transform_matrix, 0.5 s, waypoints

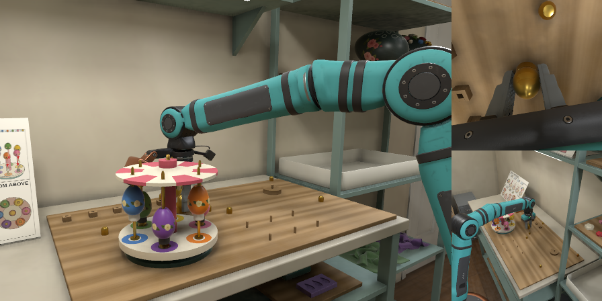R 605 508 32, 0 0 -100, -88 -47 0, 30. Base. Camera -261 583 318, 96 -22 -16, -22 -98 1
matrix: 0.467 -0.884 -0.003 0.605 -0.884 -0.467 -0.002 0.508 0.000 0.004 -1.000 0.032; gripper: 0.030
base: 0.000 0.000 0.000

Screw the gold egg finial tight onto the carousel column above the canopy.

matrix: 0.538 -0.843 0.003 0.588 -0.843 -0.538 0.001 0.521 0.001 -0.003 -1.000 0.196; gripper: 0.024
